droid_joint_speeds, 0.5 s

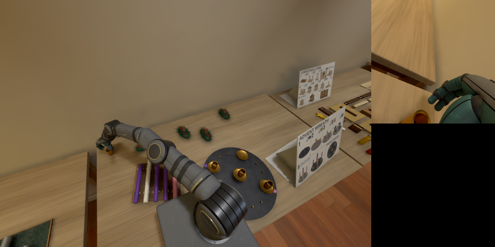R joints -18 87 51 28 146 -42 149, 590 384 61, 0 0 -100, 48 88 0, 47, tips 13 10 104, 18 69 105, 3 69 105. Torso joints 595. Base. Head -22 48. Camera 13 130 766, 62 -25 -74, -37 -93 0

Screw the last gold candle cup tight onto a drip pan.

[-0.06, 0.12, 0.03, -0.16, 0.01, -0.01, -0.08, 0.66, 0.000, 0.023, -0.001, 0.000, -0.019, 0.000, -0.001, -0.013, 0.000, 0.000, 0.000, 0.000, 0.000, 0.00, 0.00]
